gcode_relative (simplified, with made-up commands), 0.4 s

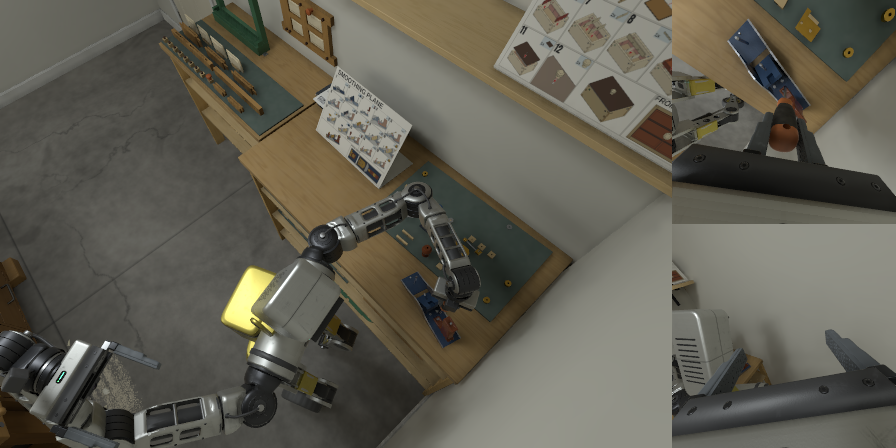R -39 -273 683, 97 6 -24, 8 -99 7, 110. L 427 219 202, 0 0 -100, 100 -4 0, 31. Base. Camera 314 -164 1321, -23 41 -88, 93 37 -7

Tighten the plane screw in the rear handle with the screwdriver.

T2 G91 G1 X0.4 Y1.2 Z-5.4 A-5.2 B0.3 C0.0 S0.4
